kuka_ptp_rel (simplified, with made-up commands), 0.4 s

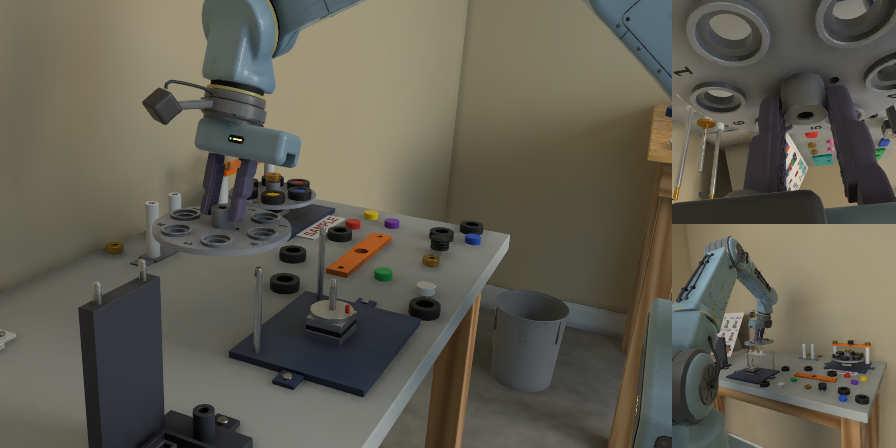R joints -31 43 -14 74 12 70 77, 625 293 148, 2 31 -95, -100 1 -2, 23. Torso joints 506. Base. Camera 224 867 367, 39 -86 -32, -90 -43 5

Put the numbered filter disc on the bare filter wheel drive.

PTP_REL {A1 0.18, A2 -0.57, A3 0.69, A4 1.21, A5 -0.41, A6 -0.13, A7 -2.16}
GRIP(13.4)
